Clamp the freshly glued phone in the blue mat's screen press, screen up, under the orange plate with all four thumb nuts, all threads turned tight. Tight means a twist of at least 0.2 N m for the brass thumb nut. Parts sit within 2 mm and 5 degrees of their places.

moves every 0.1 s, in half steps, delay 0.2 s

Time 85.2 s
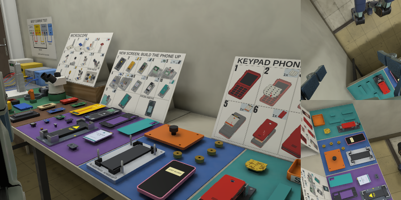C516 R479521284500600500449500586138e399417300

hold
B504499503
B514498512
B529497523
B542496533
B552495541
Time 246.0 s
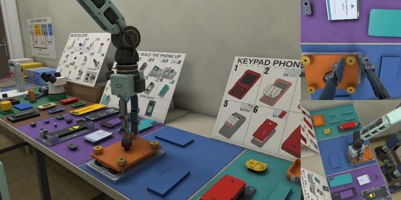C516 R486574433500600500527500596039e436441395

R500500500500388500500
R500498500500386500500
R500500500500392500500
R500500500499402502500
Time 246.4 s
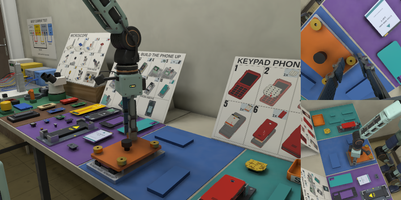C516 R486574433501600500447500585039e444439391

R500500500499418502500e521498488
R502500501500452500500
R500500500
hold
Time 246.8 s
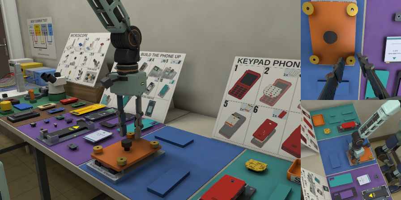C516 R486574433500600500406500533039e448439388

hold
R500500500500522500461
R500500500500546500500
R498502499500576500500
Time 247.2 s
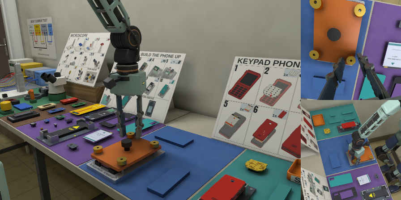C516 R486574433500600500407500537038e448439388

R500502500500600500500
R500502500500610500500
R500502500500612500500
R500502500500610500500
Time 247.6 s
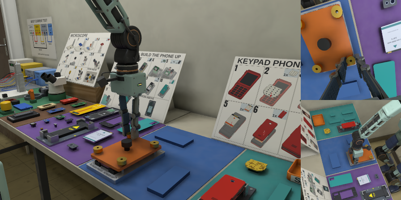C516 R486574433500600500451500587025e442440392

R500502500498612499500
R500502500498612499500e460516527
R500502500498612499500
R500502500498612499500
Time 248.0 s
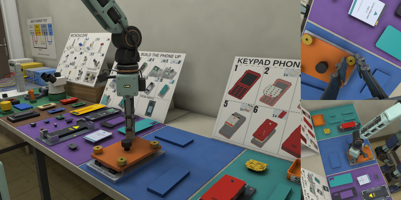C516 R486574433500600500521500598025e435442396

R500502500498610499500
R500502500498610499500
R500502500498612499500
R500502500498612499500
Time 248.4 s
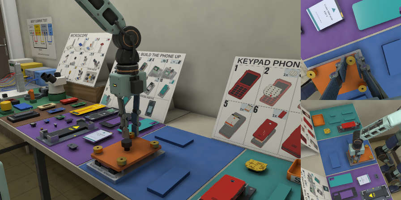C516 R486574433500600500587500550025e428446401

R500502500498610499500e463530526
R500502500498610499500
R500502500498610499500
R500502500500600500500
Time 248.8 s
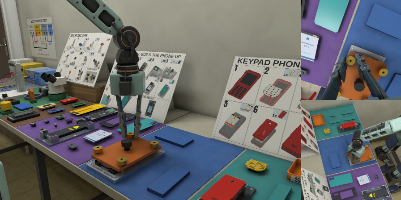C516 R486574433500600500595500469025e421451406

R500502500500580500500
R500500500498548499500
hold
R500500500500502500500
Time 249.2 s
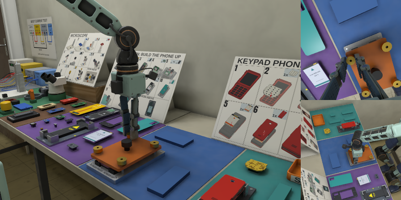C516 R486574433500600500554500416025e417455409

hold
hold
R500500500500478500514
R500500500500452500500e508494496
R500502500500424500500
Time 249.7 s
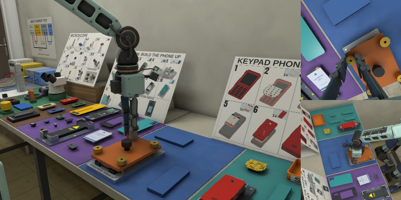C516 R486574433500600500555500416025e417455408

R500502500500402500500
R501500498500392500500
R501498498500388500500
R500498500502386501500
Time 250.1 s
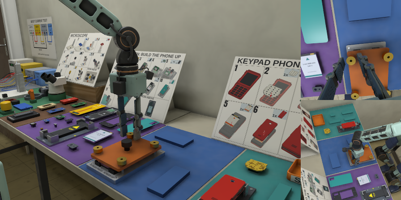C516 R486574433500600500593500463039e422451406

R500500500502388501500
R500500500500390500500
R500500500500388500500
R502498501500390500500e529484480
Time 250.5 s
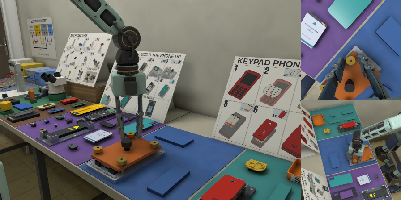C516 R486574433500600500584500554039e429445400

R500500500500390500500
R499500502500388500500
R500500500499388502500
R500498500499390502500
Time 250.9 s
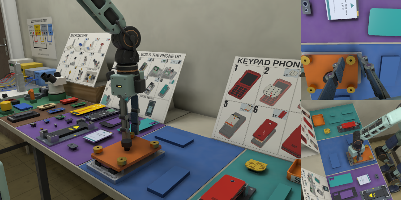C516 R486574433501600500517500599039e436442396

R500500500502390501500
R500500500502402501500
R501500498500420500500
R500500500500452500500
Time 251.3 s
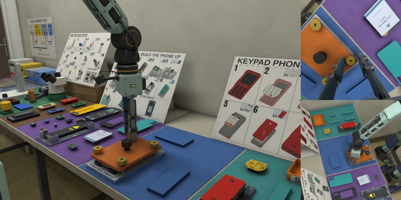C516 R486574433500600500448500586039e443439391

hold
hold
hold
R500500500500522500461
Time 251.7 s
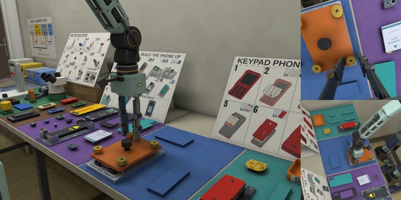C516 R486574433500600500426500567039e445439390

R500500500500544500500e481506513
R500500500500560500500
R500500500500570500500
R500500500500576500500
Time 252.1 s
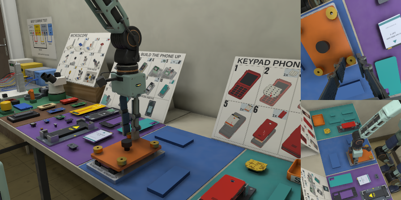C516 R486574433500600500448500585025e442440392

R500500500498576499500
R500500500498576499500
R500500500500574500500
R500500500500564500500
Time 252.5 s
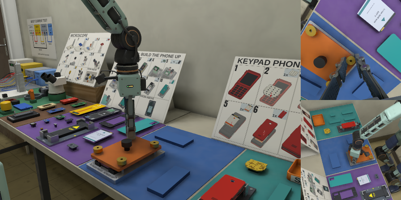C516 R486574433500600500495500600025e437441395

R500500500500556500500
R500500500500552500500
R500500500500552500500
R500500500498550499500
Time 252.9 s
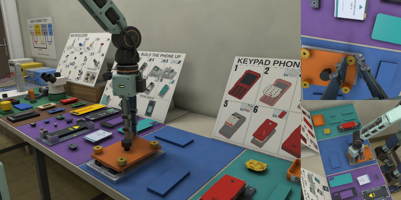C516 R486574433500600500546500589025e434443397

R500500500498552499500
R500500500500550500500
R500500500500550500500
R500500500500550500500e481512515
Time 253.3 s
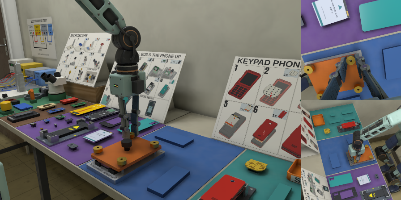C516 R486574433500600500573500569025e430444399

R500500500500550500500
R500500500500552500500
R500500500498550499500
R500500500498552499500
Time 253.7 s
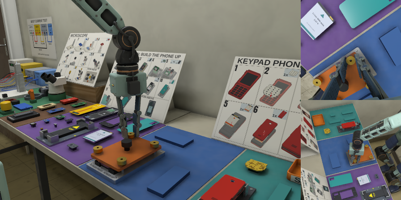C516 R486574433500600500594500533025e427446402

R500500500500550500500
R500500500500538500500
R500500500500498500500
hold
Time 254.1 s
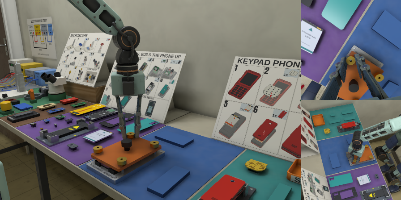C516 R486574433500600500600500500025e424449404

hold
hold
hold
R500500500500506500500
R500500500500512500500
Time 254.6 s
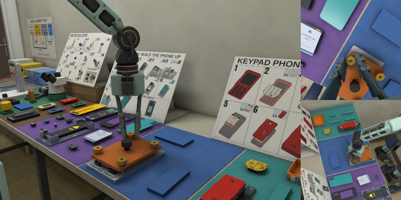C516 R486574433500600500600500506025e424448404

R500500500500512500500
hold
hold
R500500500500506500500
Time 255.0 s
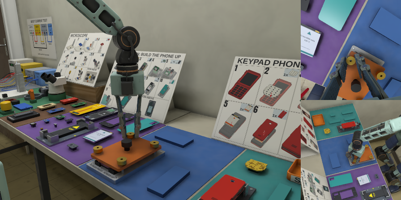C516 R486574433500600500600500501025e424448404

R500500500500510500500
R500500500500508500500
hold
hold
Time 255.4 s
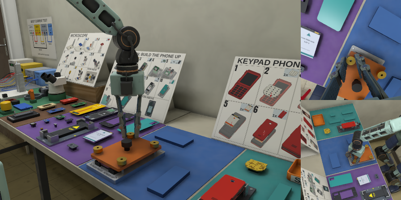C516 R486574433500600500600500497025e424449404

R500500500500506500500
R500500500500510500500
R500500500500510500500
hold
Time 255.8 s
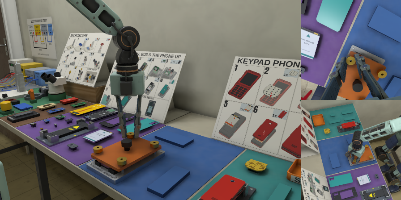C516 R486574433500600500600500494025e423449404

hold
R500500500500508500500
R501500498500518500500
R500500500500534500500
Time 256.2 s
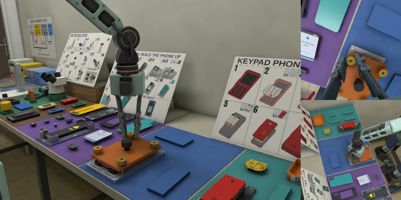C516 R486574433500600500599500489025e423449404

R500500500500546500500
R500500500500550500500
R500500500500550500500
R500500500500550500500
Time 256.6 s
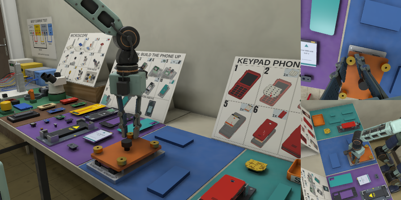C516 R486574433500600500593500464024e421451406

R500500500500552500500
R500500500500480500500
R500500500500460500500
hold
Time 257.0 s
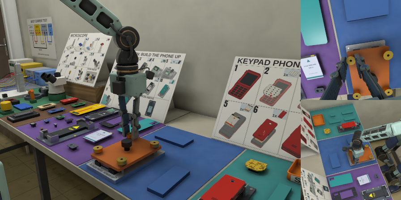C516 R486574433500600500578500438023e420452407

hold
hold
R500500500500508500500
R500500500500516500500
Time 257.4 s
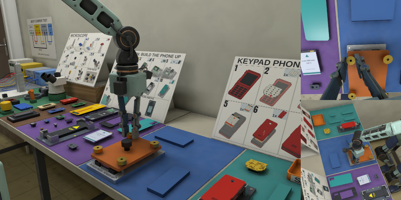C516 R486574433500600500587500451023e420451406

R500500500500514500500
hold
hold
R500500500500504500516
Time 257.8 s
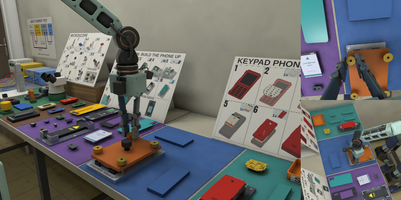C516 R486574433500600500584500446023e420452406

hold
hold
hold
hold
hold
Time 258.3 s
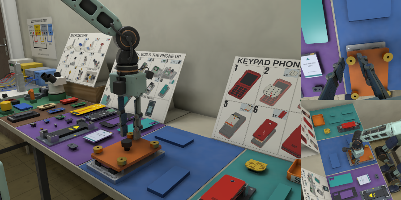C516 R486574433500600500583500445039e420452406

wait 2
R501484498500498500500
R504470495500490500500
R517470485500466500500
R534480471500438500500
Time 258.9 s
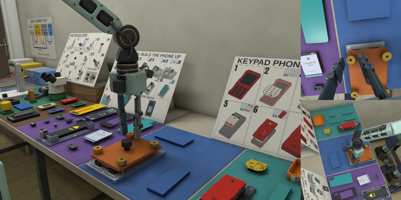C516 R487570432500600500587500450039e420450405

R544492461500416500500
R545498457500402500500
R547500458500396500500e559480472
R547500456500400500500e557484472
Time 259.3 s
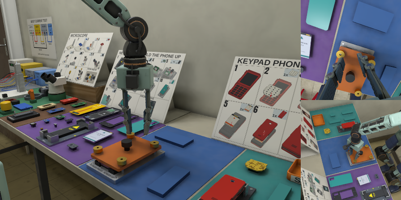C516 R495569425500600500600500502039e430444400

R542506461500424500500
R535516469500448500500
R520526483500474500500
R506528494500492500500
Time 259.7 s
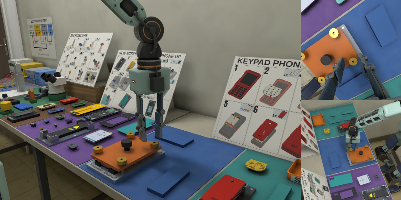C516 R505571416500600500581500559039e441442395

R501518498
R500506500
hold
hold
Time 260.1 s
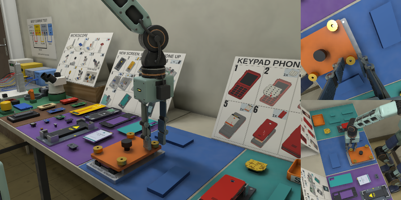C516 R505574416500600500580500560039e444444396

R498500499500508500461
R498500499500518500500
R500500500500532500500
R500500500500544500500
R500500500500550500500
